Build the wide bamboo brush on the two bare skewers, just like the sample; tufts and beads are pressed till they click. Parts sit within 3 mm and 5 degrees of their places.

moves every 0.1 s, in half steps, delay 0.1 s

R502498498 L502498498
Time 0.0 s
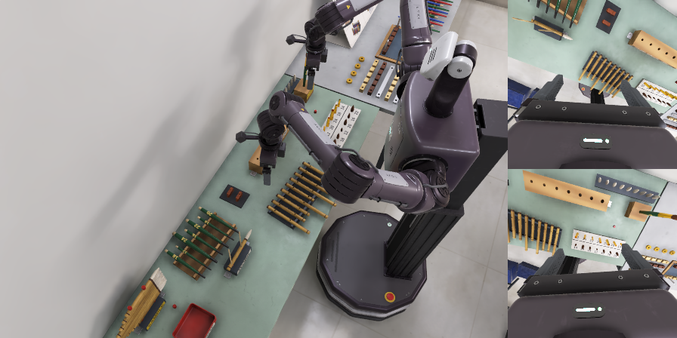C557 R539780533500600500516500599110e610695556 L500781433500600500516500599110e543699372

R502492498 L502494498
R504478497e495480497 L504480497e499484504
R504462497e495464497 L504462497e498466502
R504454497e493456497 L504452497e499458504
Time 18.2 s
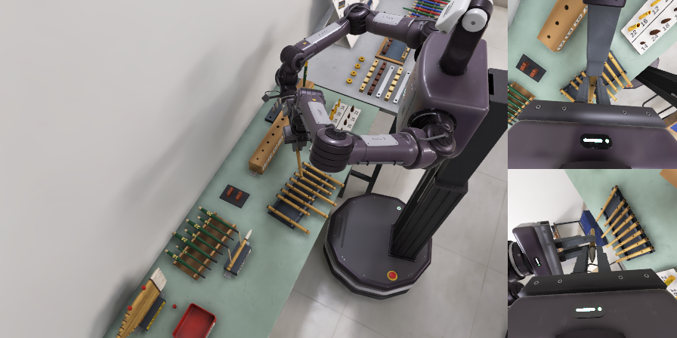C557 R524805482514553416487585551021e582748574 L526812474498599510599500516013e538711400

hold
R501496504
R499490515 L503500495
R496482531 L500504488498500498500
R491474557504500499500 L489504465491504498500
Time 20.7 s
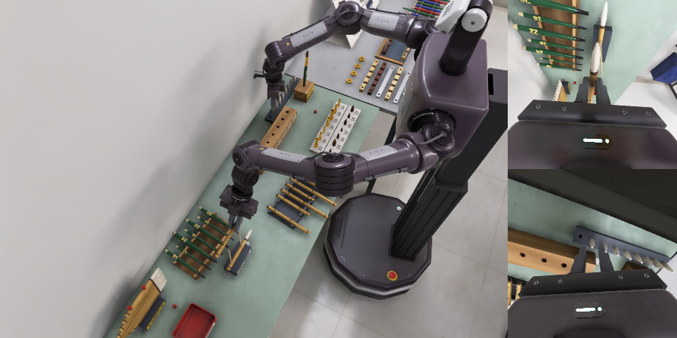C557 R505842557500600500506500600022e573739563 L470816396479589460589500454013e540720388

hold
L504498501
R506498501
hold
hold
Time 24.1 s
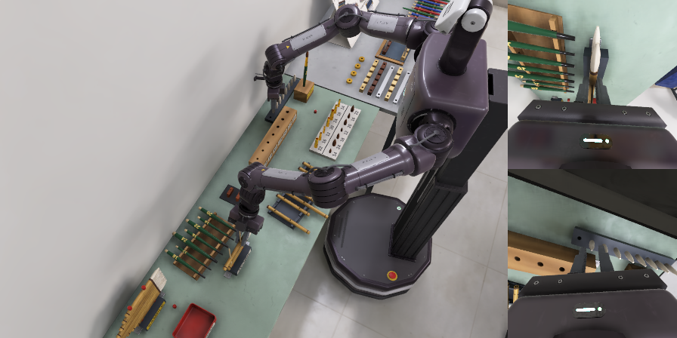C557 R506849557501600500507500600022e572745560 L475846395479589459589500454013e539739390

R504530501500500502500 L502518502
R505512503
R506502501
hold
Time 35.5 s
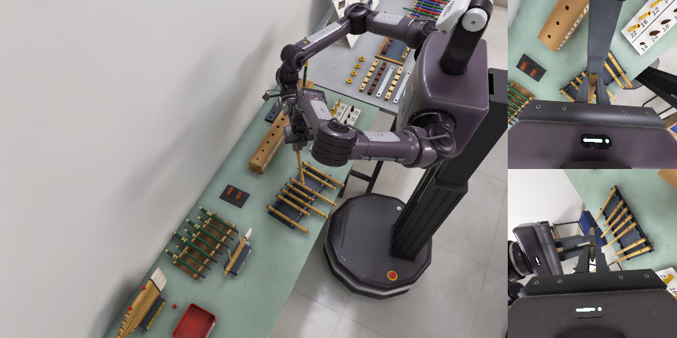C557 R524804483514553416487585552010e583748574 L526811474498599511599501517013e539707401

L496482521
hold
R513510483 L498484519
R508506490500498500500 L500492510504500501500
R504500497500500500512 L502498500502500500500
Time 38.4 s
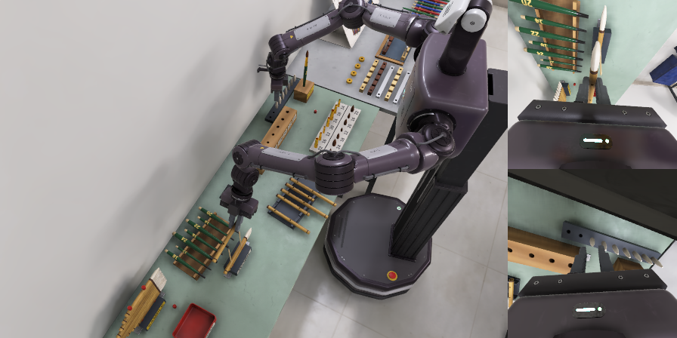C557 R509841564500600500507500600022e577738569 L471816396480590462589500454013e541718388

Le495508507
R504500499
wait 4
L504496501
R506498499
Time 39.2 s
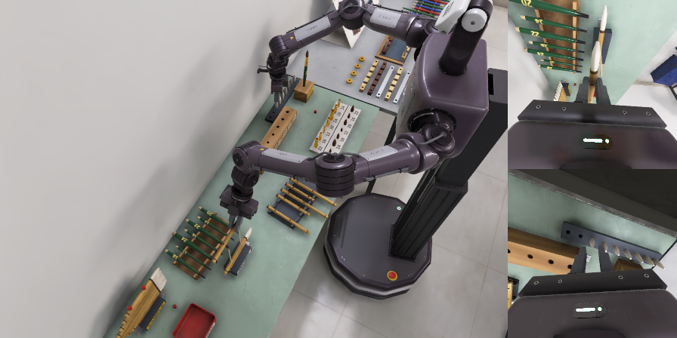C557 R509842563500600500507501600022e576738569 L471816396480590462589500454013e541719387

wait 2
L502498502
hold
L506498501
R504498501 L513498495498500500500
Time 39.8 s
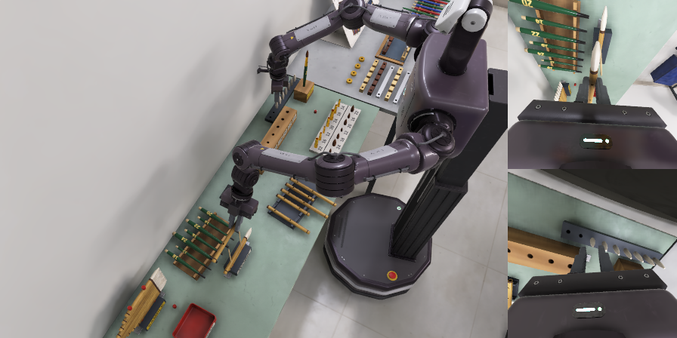C557 R509842563500600499507501600022e577738569 L471816396480590462589500454013e541719387

L517500493
L519502492
L517506493
L511508496
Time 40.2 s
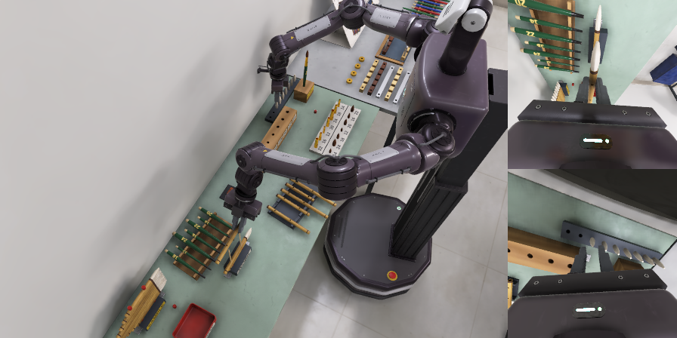C557 R509842563500600499507501600022e577738569 L474817395480590462589500454013e542719384

L506510499
L502512502
L502510502e493518507
L502506502e496518503
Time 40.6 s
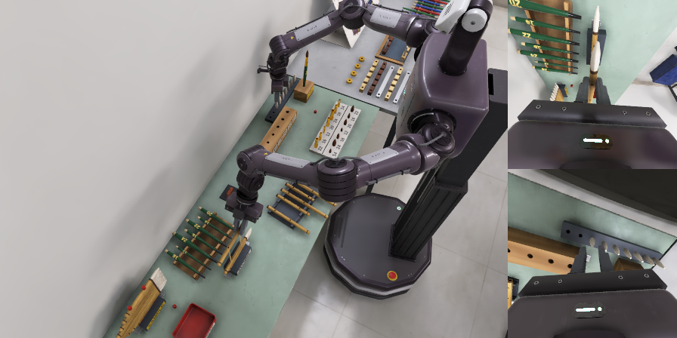C557 R509842563500600499507501600022e577738569 L474820395480590462589500454013e542721384

L504502499e496514503
hold
hold
hold
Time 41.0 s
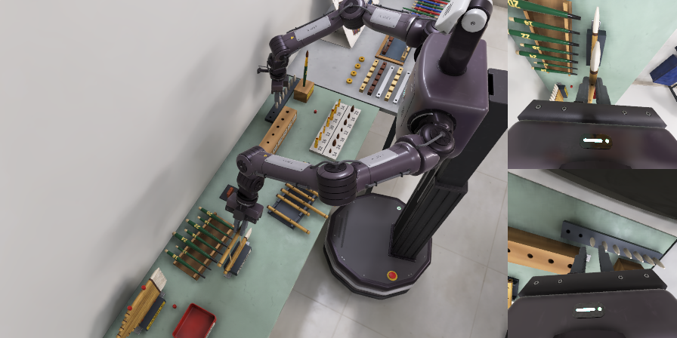C557 R509842563500600500507501600022e577738569 L474820394480590462589500454013e542723383

hold
R502498502502500500500 L502510502
L502526502
L504548499498500500500
R504500499 L504564499e487550517
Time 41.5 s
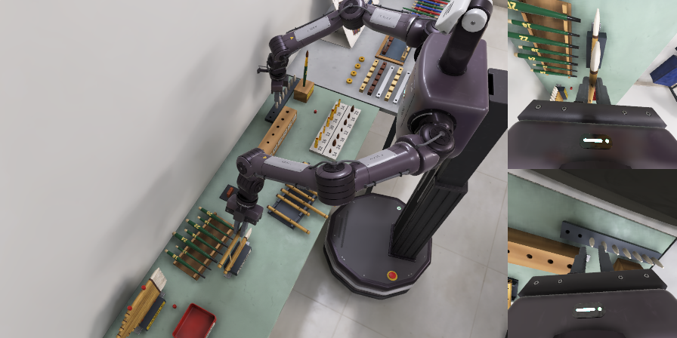C557 R509842564500600500507500600022e576738569 L474824394480590461589500454013e542724384

R504510499 L502570502498500502500
R504524501 L504570501
R504542501 L504560501
R504552501 L502548502
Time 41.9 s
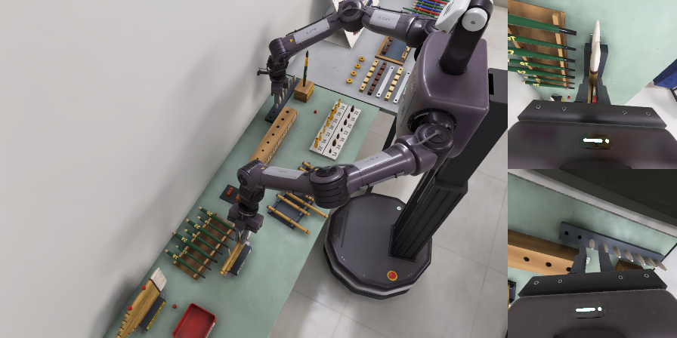C557 R509846564500600500507500600022e576740568 L475840394479589460589500454013e540734387

R504544501 L502530502
R504530501 L502514502
R504514499 L504504501
L504498501498500500500
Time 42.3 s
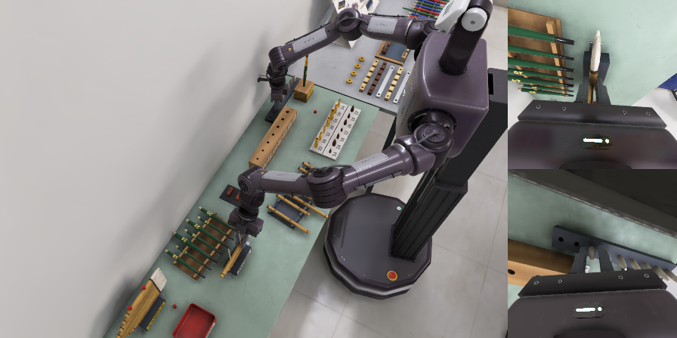C557 R509855564500600500507500600022e575746564 L474847394479589461589500454013e539738390

hold
R504498501500500500478 L504498501500500500510
L504498501
hold
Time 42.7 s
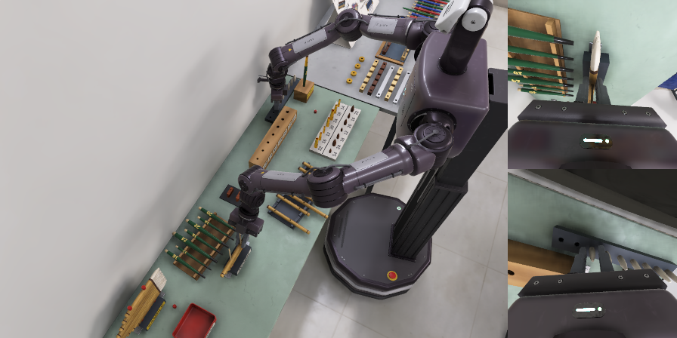C557 R509855564500600500507500600022e574747563 L475847395479589460589500454017e539739390

hold
hold
hold
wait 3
R504486501 L502480500
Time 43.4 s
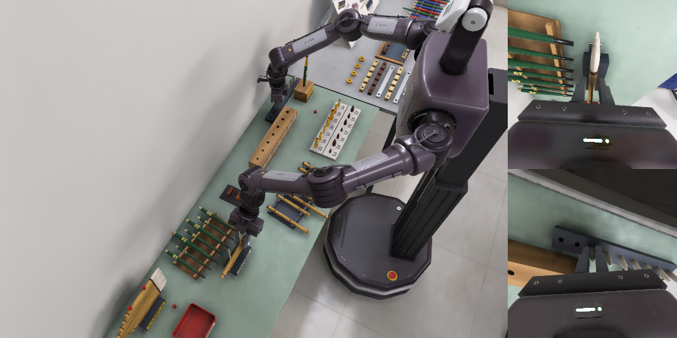C557 R509855563500600500507500600010e574747563 L475847395479589460589500454023e539739390

R504470501 L502458500
R504446501 L502424502
R506428499 L504398501
R506418491498500500500 L504382501
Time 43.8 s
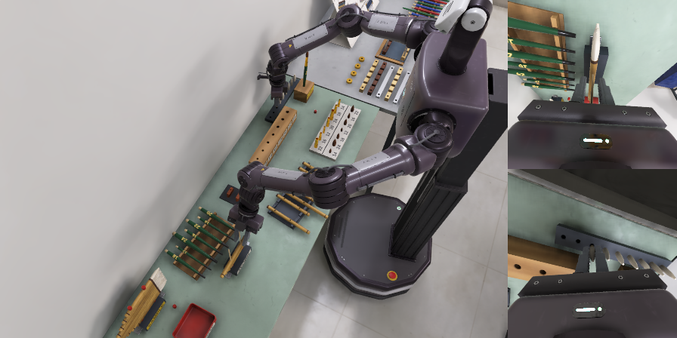C557 R509849564500600501507499600010e576743566 L474838395479589460589500454023e540734387

R506420480496498499500 L504380501500498500500
R505424464491496498500e498462502 L510394508500490500500
R506430448487494496500e498464498 L518416519500478498500e494462522
R509434441485494497500e497470496 L529450533500464498500e480456555
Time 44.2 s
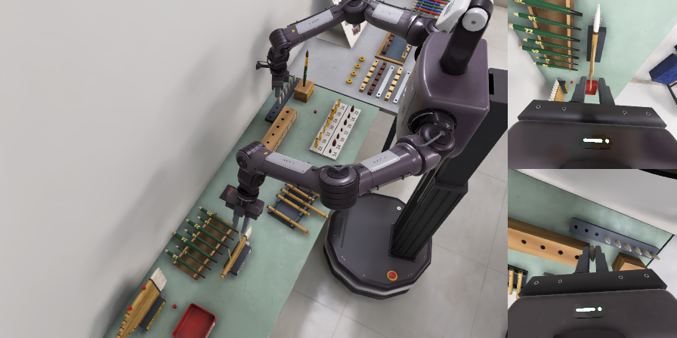C557 R510830558500600496505504600010e578731572 L476811396481589460591501458023e543721382

R508436437481494498500 L540476545500450500500e473454579
R508442439479492496500 L547490554500442500500e474462587
R509444441475490497500 L550496555500440500500e477472590
R509446443469488498500 L550508555500440500500e480488584
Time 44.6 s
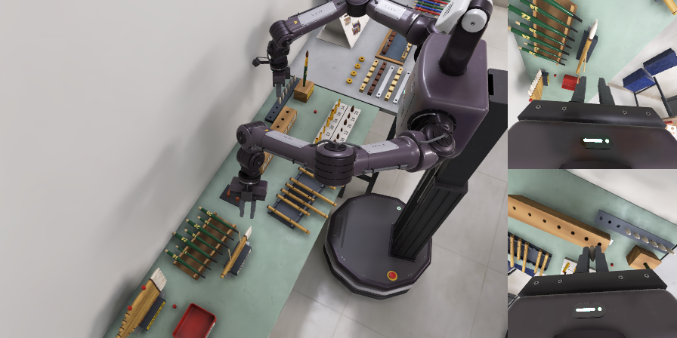C557 R511818546503599484500516599010e579727572 L483806404495590456599500490023e540713394

R510450447467486498500e499484496 L550524557500438500500e482510573
R508452447465486499500e497484495 L550544557500438500500e480532565
R508452447465488499500 L550564557502440500500e482548553
R507454452467488500500 L550574557502440500500e485556546
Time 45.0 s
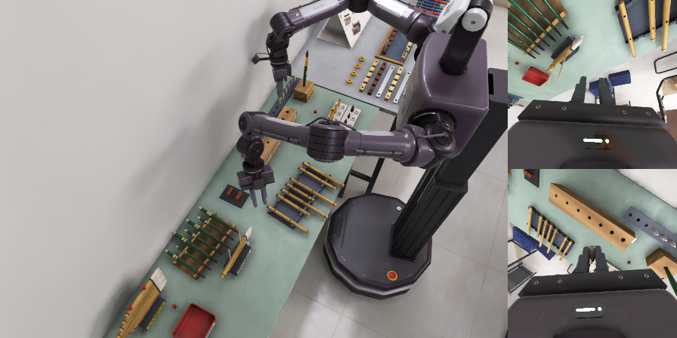C557 R512805532507590458490543590010e580723574 L495813418518590459591501541023e535716411

R506456456470490502500 L548578558500440500500e488558543
R506466466478492500500 L541580551500446500500
R508480478486494501500 L535582542502456500500
R505490487492498500500 L524582526502472502500
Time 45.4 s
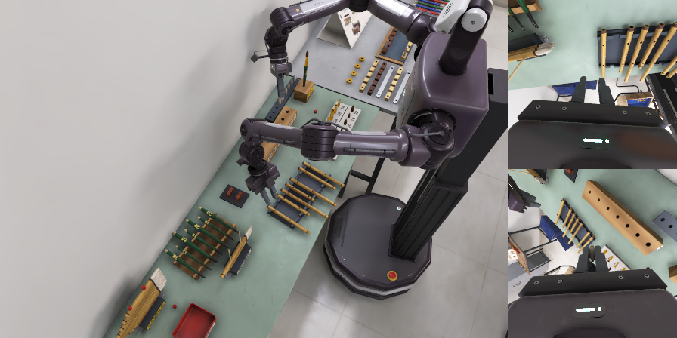C557 R512797524510581443484558580010e581724574 L503829429532589469569500572023e534725416

L513578512500488502500
L507558503500496500500
L504536501
L504516499
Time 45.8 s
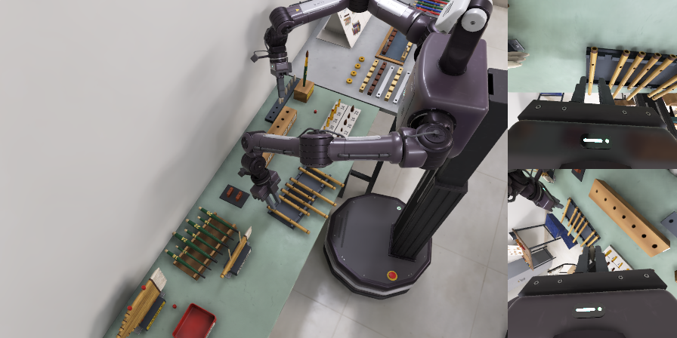C557 R512796523510579440483561577010e581724574 L506846433536589474558500581023e534740421

hold
L502496498500500502500
hold
hold
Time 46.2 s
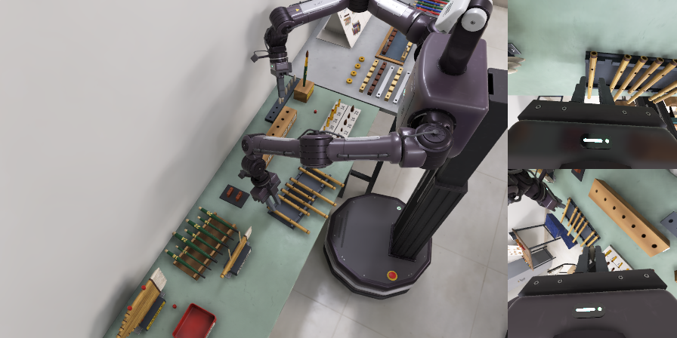C557 R512796523510579440483561577010e581724574 L506848433536590474559500581023e534740421

hold
R504500499 L505498497
R504500497
R504500497 L504498497
hold
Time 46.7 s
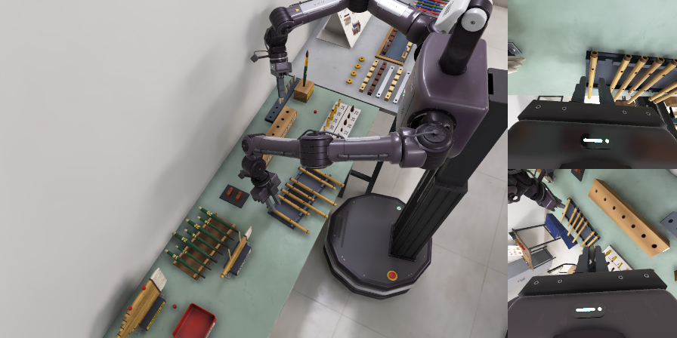C557 R512797523510579440483561578010e581724574 L506848433536590474559500581023e534740420

hold
hold
L505508497
L505520497
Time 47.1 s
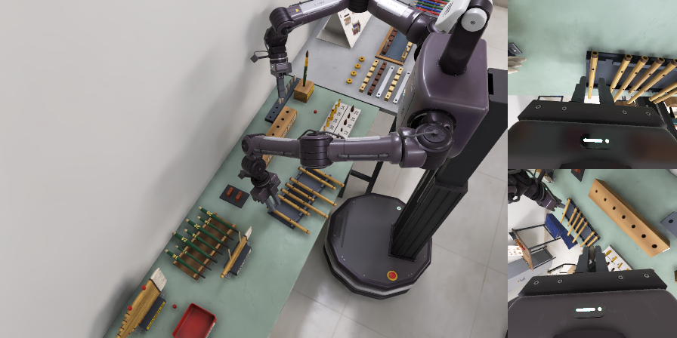C557 R512797523510579440483561578010e581724574 L506848433536590474559500581023e534741420

L504532499
L504540499
L504534499
L504522499
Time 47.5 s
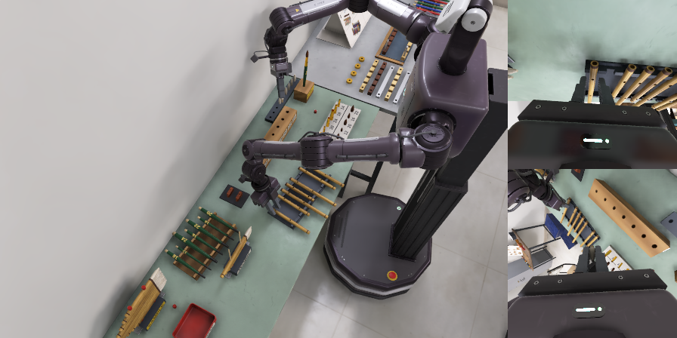C557 R512797523510579440483561578010e581724574 L506856433536590474559500581023e536748424

L504510497
hold
hold
L506496499500500500478
hold
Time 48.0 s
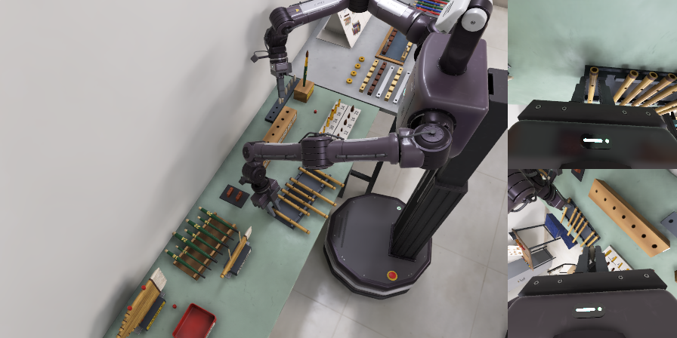C557 R512797523510579440483561578010e581724574 L506858433536590474559500581023e536749425

L504498497
L504498497
hold
hold
hold
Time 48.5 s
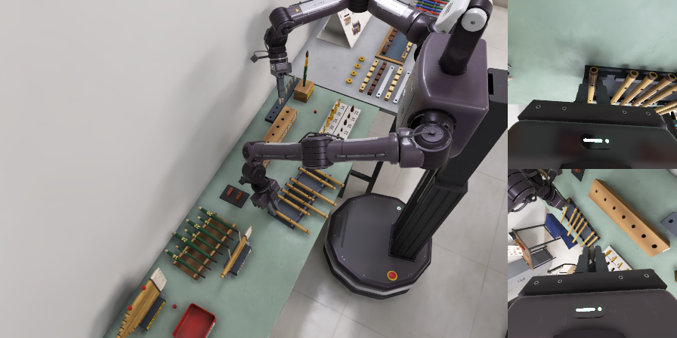C557 R512797523510579440483561578010e581724574 L506858433536590474559500581013e536749425

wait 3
L505498497
hold
hold
L506480499
L506460499
R504498499500500502500 L509436504503504504500e486440470
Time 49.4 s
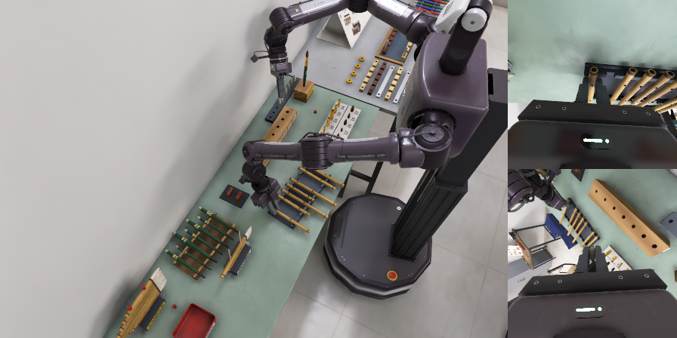C557 R512797523510579440483561577010e581724574 L506855433535590474559500581013e536748424

R505498495 L516418517505512507500
R511498482494500499500 L522414538511524512500
R517498464487500496500 L530422559516534517500
R528498437475500495500 L538430576522542520500
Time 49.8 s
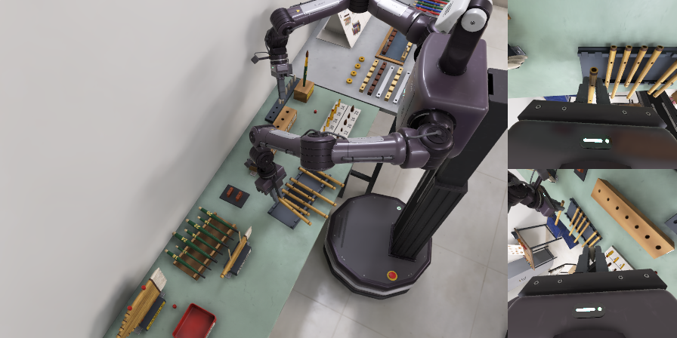C557 R514797519511576436484564575010e581726575 L510836441522595477572501570013e534727410

R535496411466500494500 L541432584526546519500e510442469
R538500403464500495500 L542434587528546517500e511448482
R536504403468500494500 L542434587529546515500
R528512417477502496500 L541438584529546513500
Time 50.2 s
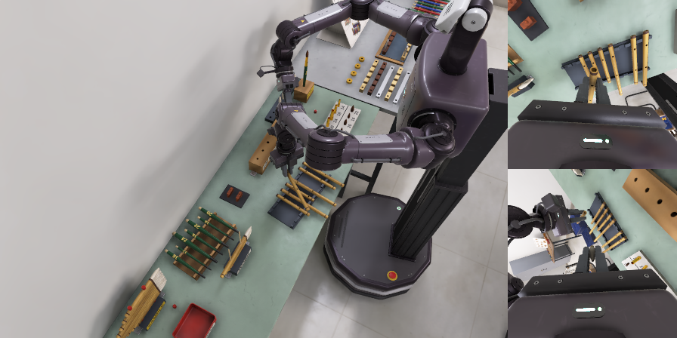C557 R521797499514558420486581556010e584739578 L519822460503600493591500540013e537715403

R518518435487502498500 L538442576528540509500
R510516459 L529458553519528504500
R507512476 L518474531513518504500
R504506489 L509488516
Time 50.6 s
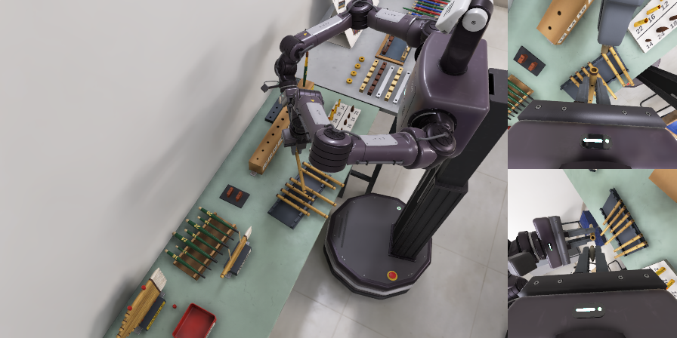C557 R523800489514553416487585552010e584745577 L525813472498600507598500519013e538712401

R503502495 L505494507502504500500
hold
hold
hold
hold
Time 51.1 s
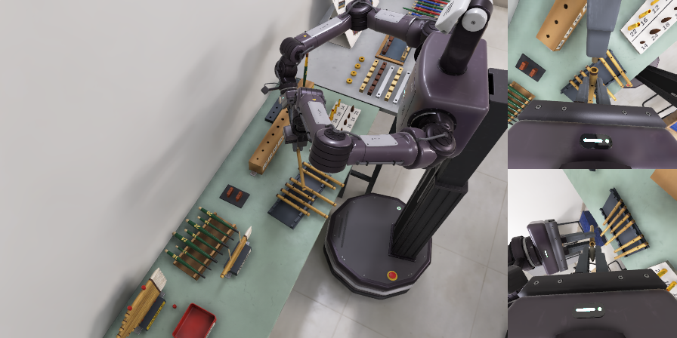C557 R523801488514553416487585552010e584746576 L526812473498600509599500516013e538712400

hold
L500500500
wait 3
R503502493
R504506489500498500500
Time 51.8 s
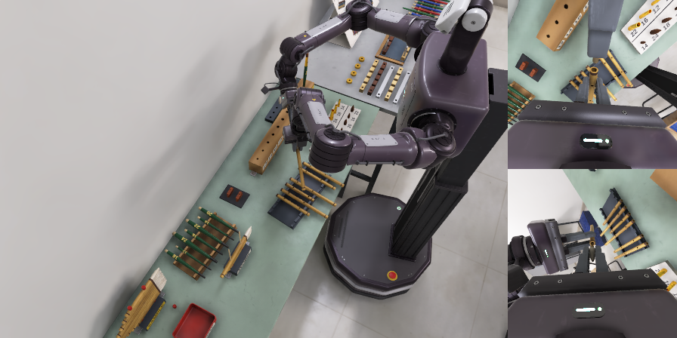C557 R523801488514553417487585552010e584746576 L526812474498600509599500516013e538712400

R507510482
R508510478
R506508480
R504506489
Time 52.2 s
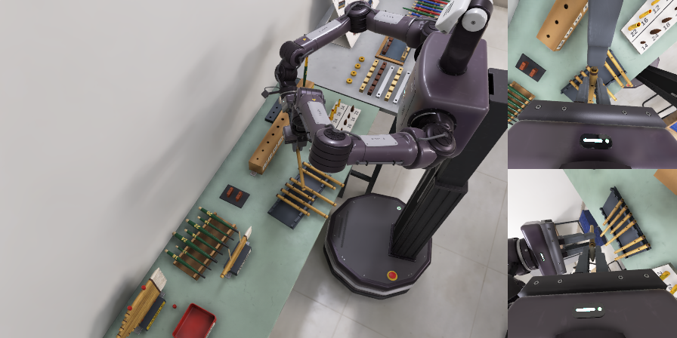C557 R524803485514553417487585552010e583747575 L526812474498600509599500516013e538712400

R505504493
hold
R504498499
hold
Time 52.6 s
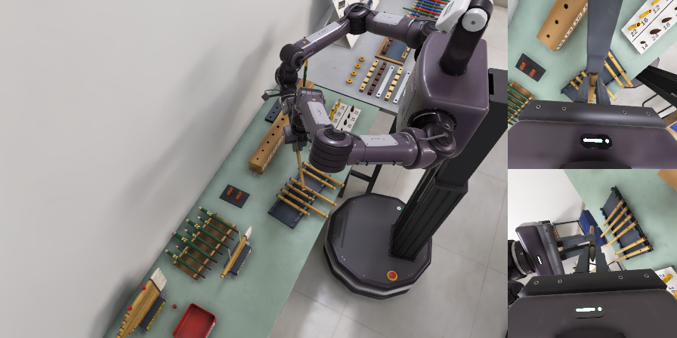C557 R524804483514553417487585552010e582748574 L526812474498600509599500516013e538712400

R504498497 L502498500
R507502493 L499494506502500502500
R509508486 L498490513507500503500
R511510484498498498500e490500490 L497486517
R515512481 L496482523509502502500
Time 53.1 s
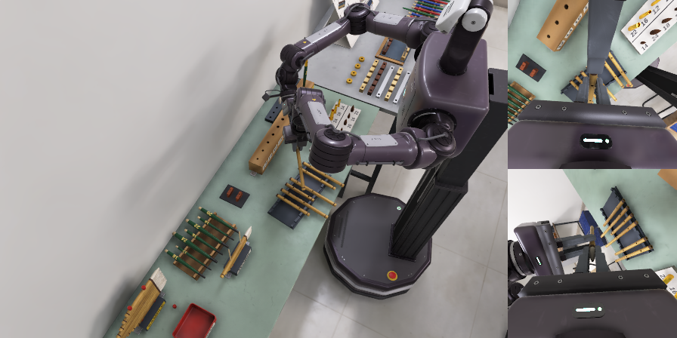C557 R524804482514553417487584552010e583749574 L526812474498599510599500517013e538712400

R515510481 L495480525
hold
hold
R514512479
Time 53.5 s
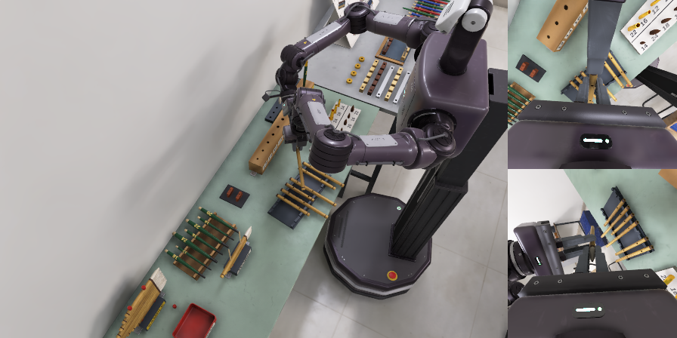C557 R524804482514553416487585551010e583748574 L526812474498600510599500516013e538712400

L496482519
R510506488 L498490511505500503500e500494502
R503502495500500500512 L500498502502498502500e501494504
R504500497 L502498498500498500500e500498502
hold
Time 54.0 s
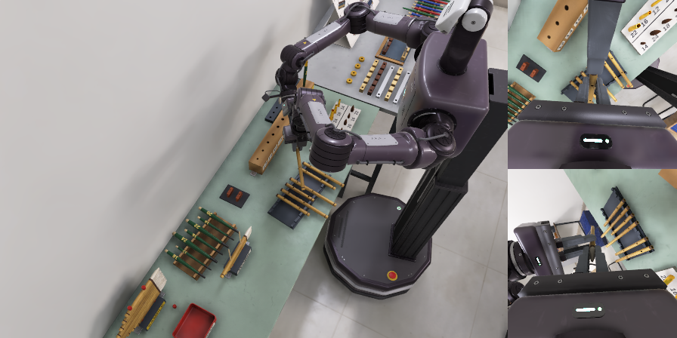C557 R524805482514553416487585551010e582748574 L526812474498599510599500516013e538711400

L502498500
hold
hold
R500496502
R499488515 L503502495
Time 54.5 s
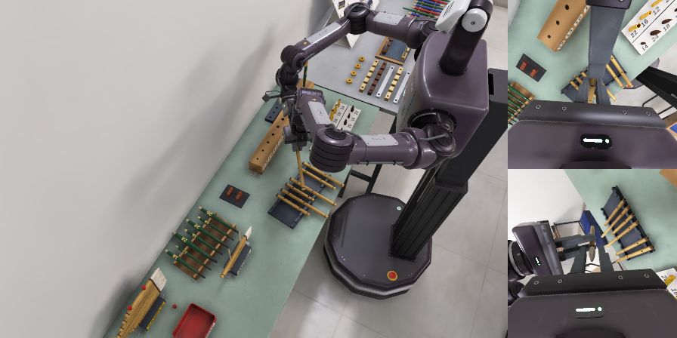C557 R524805482514553416487585551022e582748574 L525812474498599510599500517013e538711400

R496480533502500500500 L501504485498502500500
R492476561506500501500 L489504465494506499500
R488478584512502500500 L475502444487512498500
R486500605524504499500 L453498418477518496500
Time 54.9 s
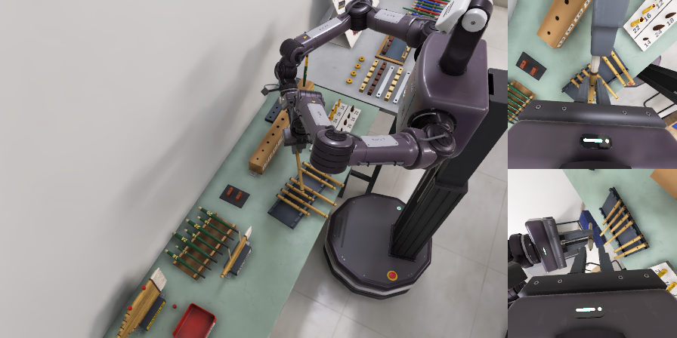C557 R522801492514555418488583554022e584742578 L523813468499600507599500513013e539711398

R486528613536506499500 L437494398469522498500e503476516
R485548619544508497500 L427490388467526498500e502474522
R487558619547510499500 L424490387465526501500e499480527
R487560619549512500500 L424490387466526503500e499486525
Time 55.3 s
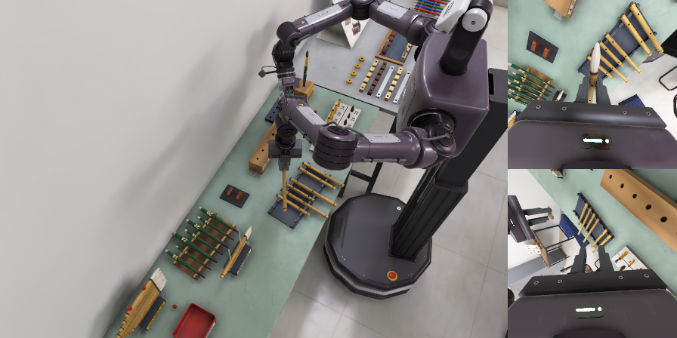C557 R519806515511573432492569572022e584735579 L511812449500599488600500498013e540707399

R488562623551512502500 L422490387471528506500e499492516
R488560625551512502500 L422492387476528505500e497510496
R486558623549514502500 L420496387481528506500e497518484
R485558619548514505500 L421502389483528505500e497528476
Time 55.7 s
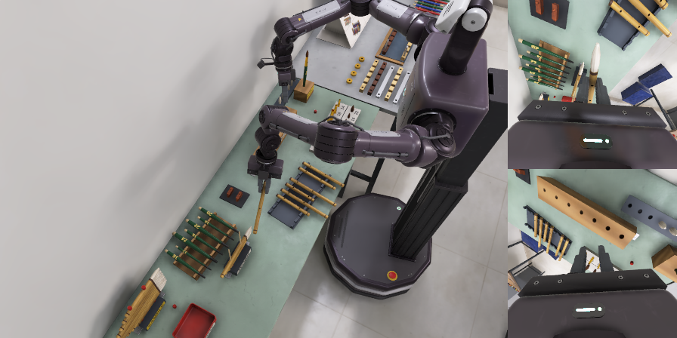C557 R516820542506592462500538593022e583731578 L493810425493594467597500478013e540705400

R488560613546512507500 L424506395487526505500e498544462
R491564589538510507500 L435516409493524504500e498552460
R494566562525508505500 L447524427497520505500e500548467
R496554531515504503500 L469522455499512504500e498542480
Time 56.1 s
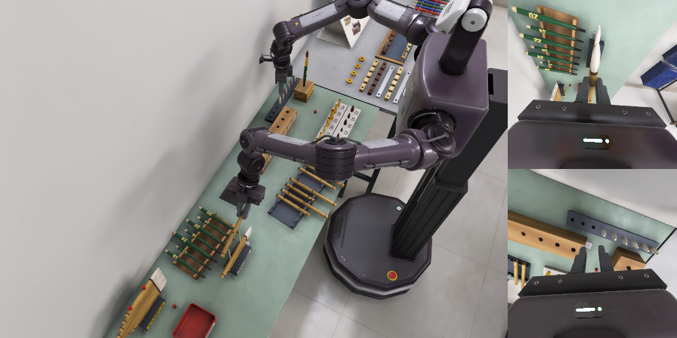C557 R513835568501600496509504600022e581735575 L474813401482591461590499457013e541715390

R502536512 L488516480e495532495
R504518501 L497508495500502500500e495520503
R504508501 L502502500e495514505
hold
